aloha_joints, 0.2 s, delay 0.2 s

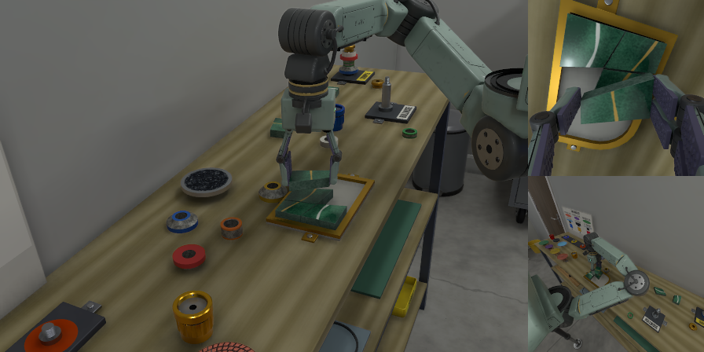R joints 41 111 -67 126 -59 95 -23, 523 166 74, 0 0 -100, 92 40 0, 68. Torso joints 589. Base. Camera 114 868 526, 51 -71 -49, -83 -56 -6
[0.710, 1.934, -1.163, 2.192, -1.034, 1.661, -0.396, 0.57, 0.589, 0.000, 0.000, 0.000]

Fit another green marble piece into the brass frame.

[0.849, 1.935, -1.179, 2.232, -1.044, 1.633, -0.228, 0.52, 0.589, 0.000, 0.000, 0.000]
